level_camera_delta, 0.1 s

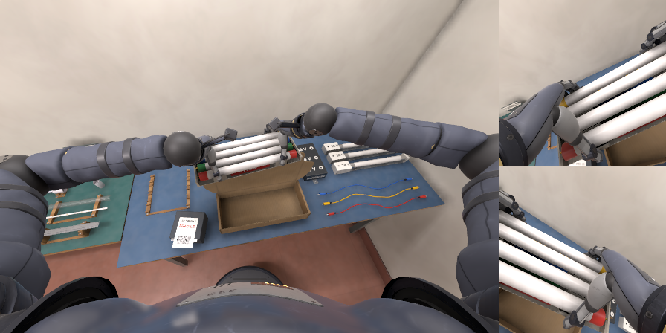R 82 481 408, -19 98 -9, -28 4 96, 96, tips 15 -25 116, 21 119 115, 4 119 117, -12 114 117, -28 112 97. L -112 483 352, 21 98 2, 28 -3 -96, 96, tips 16 25 117, 21 -118 116, 4 -118 118, -12 -113 119, -28 -110 98. Base. Head 0 56. Camera 1593, 0 83 57, 100 0 0

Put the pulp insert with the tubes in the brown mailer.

R499500500501500500500t499506502i500492503m500495502r501498500l500498502 L500499500499500499500t497491503i500508503m501509502r500504501l500503502 B500500500 E500499
